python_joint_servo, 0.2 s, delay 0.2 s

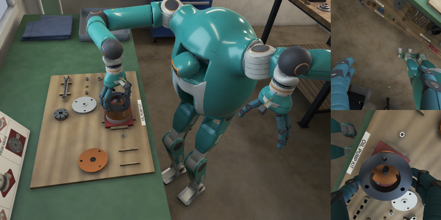R joints 84 49 -60 108 88 -98 70, 426 -103 111, -1 1 -100, 100 9 -1, 96, tips 0 -58 146, 12 55 147, -12 55 147. L joints 95 128 -61 134 -57 96 -59, 233 399 265, 1 0 -100, 0 -100 0, 126, tips 0 75 145, 12 -74 147, -12 -74 147. Torso joints 471. Base. Camera 825 577 822, -51 -51 -69, -75 65 7
right.servo_j([1.468, 0.857, -1.039, 1.893, 1.530, -1.706, 1.229])
right.gripper.move(0.096)
right.move_thumb(0.000, -0.058, 0.146)
right.move_index(0.012, 0.055, 0.147)
right.move_middle(-0.012, 0.055, 0.147)
left.servo_j([1.653, 2.240, -1.064, 2.331, -1.002, 1.681, -1.022])
left.gripper.move(0.126)
left.move_thumb(0.000, 0.075, 0.145)
left.move_index(0.012, -0.074, 0.147)
left.move_middle(-0.012, -0.074, 0.147)
torso.move(0.471)
base.move(0.000, 0.000, 0.000)

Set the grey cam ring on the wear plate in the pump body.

right.servo_j([1.440, 0.855, -1.050, 1.899, 1.500, -1.679, 1.216])
right.gripper.move(0.081)
right.move_thumb(0.000, -0.024, 0.143)
right.move_index(0.012, 0.027, 0.146)
right.move_middle(-0.012, 0.029, 0.146)
left.servo_j([1.652, 2.240, -1.065, 2.331, -1.003, 1.680, -1.022])
